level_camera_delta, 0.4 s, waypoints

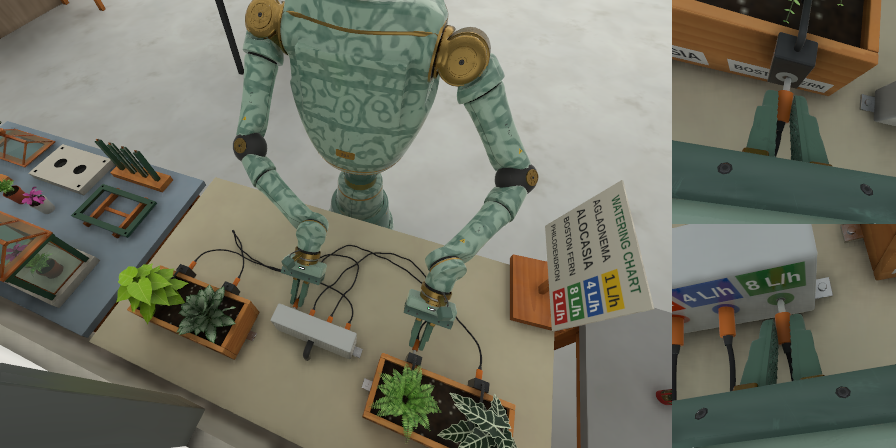R -146 850 298, -25 70 -67, -94 -1 34, 13. L 162 815 175, -27 71 -65, -93 -3 36, 13. Base. Camera 902, -4 84 54, 100 4 0

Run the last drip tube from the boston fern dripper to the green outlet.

R494500486500501499487 L496501486499499499487 B500500500
